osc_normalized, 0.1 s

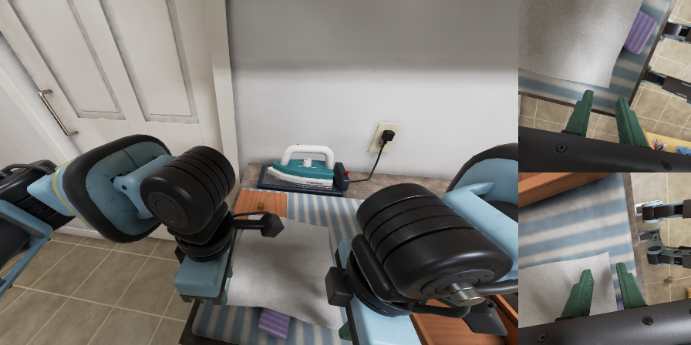R 329 -106 934, 2 0 -100, -100 1 -2, 31. L 341 92 946, -3 -4 -100, -100 -6 4, 30. Base. Head 8 35. Camera 219 13 1271, 81 12 -58, 15 -99 0

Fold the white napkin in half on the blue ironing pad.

[0.000, 0.000, 0.000, 0.000, 0.000, 0.000, 0.44, -0.012, -0.017, 0.000, 0.028, -0.011, -0.031, 0.45, 0.000, 0.000, 0.000, 0.000, 0.000]
